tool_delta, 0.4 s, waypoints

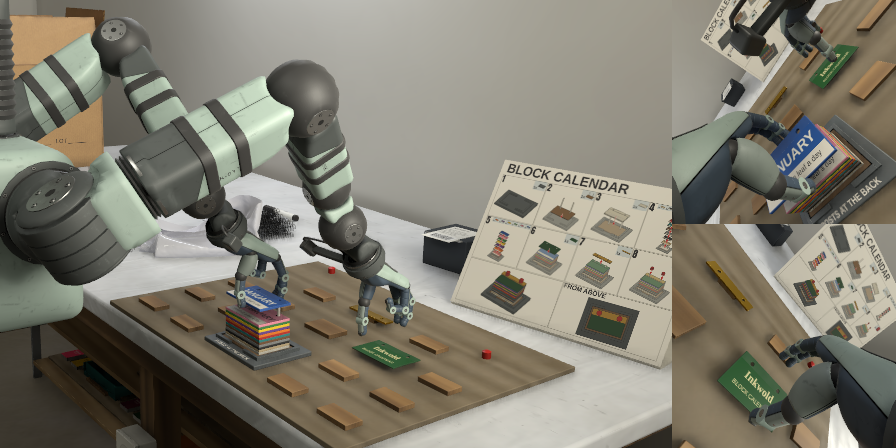R 90 497 1327, 1 100 1, 78 -1 62, 66, tips 12 0 104, 20 79 105, 6 79 105, -8 34 55. L -104 468 1351, 1 100 2, -79 2 -61, 54, tips 13 -5 104, 20 -72 105, 5 -72 105, -8 -35 49. Base. Camera 566, 1 25 97, 100 -4 0

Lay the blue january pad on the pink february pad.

R500500500500500500499t500501500i500500500m500500500r500500500 L499500518500500500485t501494500i500503500m500503499r500500500 B500500500
